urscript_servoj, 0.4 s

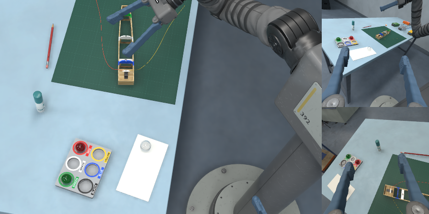R joints -12 48 55 141 100 -111 -121, 409 -495 1120, 82 -6 -56, -14 -99 -9, 108. L joints 20 37 -10 127 -100 85 -58, 406 71 1088, 4 -97 -26, -100 -6 7, 124. Camera 807 185 2235, -31 -35 -89, -86 50 10
servoj([-0.2153, 0.8459, 0.9631, 2.4648, 1.7434, -1.9403, -2.1113]) # right
rq_move(33) # right
servoj([0.3576, 0.6469, -0.1747, 2.2228, -1.7504, 1.4768, -1.0052]) # left
rq_move(0) # left

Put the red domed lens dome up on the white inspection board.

servoj([-0.0612, 0.8026, 0.6046, 2.3448, 1.5618, -1.7939, -2.3552]) # right
rq_move(120) # right
